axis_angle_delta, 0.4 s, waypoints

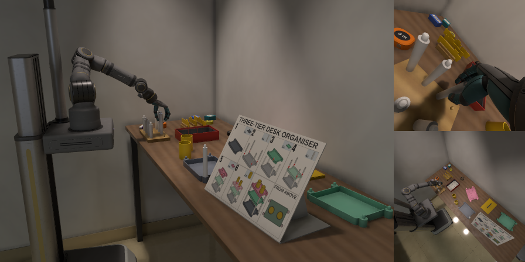R 427 308 102, -1 0 -100, 98 18 -1, 27, tips 13 20 104, 18 59 105, 3 60 105. Base. Camera 217 -1719 580, 19 95 -26, 98 -20 -2

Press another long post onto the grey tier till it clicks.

position: -0.1 0.0 -2.6; rotation: 0.85 0.31 -0.43 0.1; gripper: 2.7; thumb: 0.0 -0.1 0.0; index: 0.0 0.0 0.1; middle: 0.0 0.0 0.0
